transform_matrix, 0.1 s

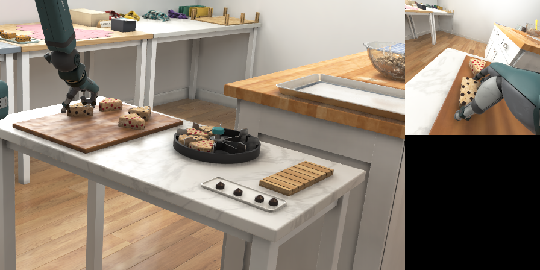R 694 56 39, 21 39 -90, 88 -47 0, 59, tips 15 -4 125, 15 97 125, 7 43 75. Base. Camera -882 -834 534, 91 28 -30, 32 -94 8
matrix: 0.425 0.881 0.208 0.694 0.791 -0.473 0.388 0.056 0.440 0.000 -0.898 0.039; gripper: 0.059; thumb: 0.015 -0.004 0.125; index: 0.015 0.097 0.125; middle: 0.007 0.043 0.075
base: 0.000 0.000 0.000

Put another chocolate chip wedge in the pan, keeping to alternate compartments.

matrix: 0.425 0.881 0.210 0.694 0.791 -0.474 0.388 0.056 0.441 0.001 -0.897 0.037; thumb: 0.015 -0.003 0.125; index: 0.016 0.097 0.125
